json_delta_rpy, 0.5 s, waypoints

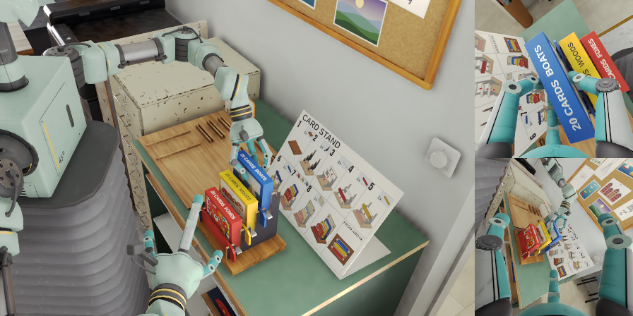R 423 -251 366, 8 99 -11, 97 -5 25, 142, tips 0 -82 147, 71 41 147, -71 41 147. L 561 92 222, 27 -48 -83, -85 -52 2, 29, tips 0 32 146, 13 -12 143, -14 -11 143. Base. Camera 527 -798 1017, -2 76 -64, 100 3 1

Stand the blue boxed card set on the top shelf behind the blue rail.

{"right": {"position": {"x": -0.1, "y": -0.2, "z": 0.0}, "rotation": {"roll": 0.0, "pitch": -0.1, "yaw": 0.0}, "thumb": {"thumb_x": 0.0, "thumb_y": 0.1, "thumb_z": 0.0}, "middle": {"middle_x": 0.1, "middle_y": 0.0, "middle_z": 0.0}}, "left": {"position": {"x": -0.4, "y": 0.3, "z": -6.5}, "grip": 0.10, "thumb": {"thumb_x": 0.0, "thumb_y": -16.0, "thumb_z": -6.5}, "index": {"index_x": -0.5, "index_y": 8.5, "index_z": -2.5}, "middle": {"middle_x": 1.6, "middle_y": 8.1, "middle_z": -2.3}}, "base": {"forward": 0.1, "left": 0.1, "turn_left": 0.0}}
